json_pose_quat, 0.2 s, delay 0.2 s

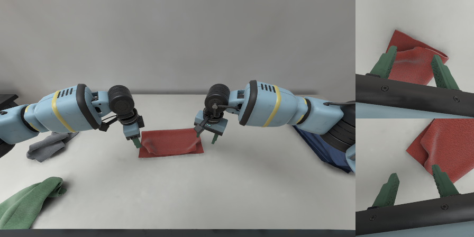R 503 -122 881, -1 1 -100, 48 88 1, 59. L 498 174 880, 0 -1 -100, 95 32 0, 62. Base. Head 0 46. Camera 192 0 1318, 70 0 -72, 0 -100 0
{"right": {"position": [0.503, -0.122, 0.881], "rotation": [0.004, -0.247, -0.969, -0.005], "gripper": 0.059}, "left": {"position": [0.498, 0.174, 0.880], "rotation": [0.004, 0.584, 0.812, -0.003], "gripper": 0.062}, "base": [0.000, 0.000, 0.000], "head": [0.001, 0.798]}

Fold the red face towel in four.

{"right": {"position": [0.502, -0.113, 0.877], "rotation": [0.004, -0.271, -0.963, -0.005]}, "left": {"position": [0.497, 0.166, 0.876], "rotation": [0.003, 0.707, 0.707, -0.003]}, "head": [0.001, 0.799]}
